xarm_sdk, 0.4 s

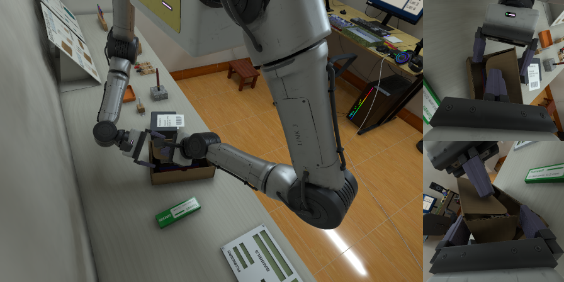R 119 6 893, -73 61 -32, 66 51 -55, 94. L 102 53 924, 36 -64 -68, -62 -71 34, 0. Base. Camera 318 484 1539, -46 -48 -75, -80 58 12
right.set_servo_cartesian([118.8, 5.8, 893.4, -120.2, -50.9, 74.5])
right.set_gripper_position(849)
left.set_servo_cartesian([101.6, 52.7, 923.6, 153.4, -40.6, -23.1])
left.set_gripper_position(0)
base.move(0.0, 0.0, 0.0)

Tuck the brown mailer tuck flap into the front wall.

right.set_servo_cartesian([124.4, -2.5, 896.9, -131.0, -50.5, 72.5])
right.set_gripper_position(847)
left.set_servo_cartesian([100.7, 51.3, 920.1, 153.3, -40.6, -23.1])
left.set_gripper_position(1)
base.move(-0.1, -0.3, 0.0)
